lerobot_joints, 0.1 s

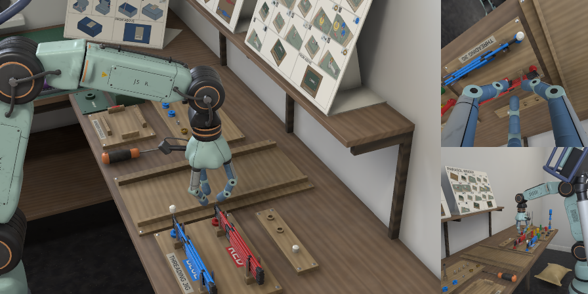R joints 12 -2 97 3 71 -44, 431 -81 128, 0 -1 -100, 85 52 0, 25, tips 0 -20 146, 18 11 146, -18 10 146. Torso joints 25. Base. Camera 73 -1149 952, 29 80 -53, 93 -36 -4
{"j1.pos": 12.3, "j2.pos": -2.0, "j3.pos": 97.2, "j4.pos": 2.7, "j5.pos": 71.0, "j6.pos": -44.2, "grip.pos": 18, "thumb_x.pos": 0.0, "thumb_y.pos": -20.2, "thumb_z.pos": 146.3, "index_x.pos": 17.9, "index_y.pos": 10.8, "index_z.pos": 146.2, "middle_x.pos": -17.8, "middle_y.pos": 10.2, "middle_z.pos": 146.4, "t1.pos": 25.3, "forward.pos": 0.0, "left.pos": 0.0, "turn_left.pos": 0.0}

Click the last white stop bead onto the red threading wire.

{"j1.pos": 15.1, "j2.pos": 5.0, "j3.pos": 87.8, "j4.pos": 3.1, "j5.pos": 73.2, "j6.pos": -46.9, "grip.pos": 18, "thumb_x.pos": 0.0, "thumb_y.pos": -20.6, "thumb_z.pos": 145.7, "index_x.pos": 18.5, "index_y.pos": 10.9, "index_z.pos": 146.2, "middle_x.pos": -18.2, "middle_y.pos": 9.9, "middle_z.pos": 145.9, "t1.pos": 25.3, "forward.pos": -0.1, "left.pos": -0.1, "turn_left.pos": 0.0}
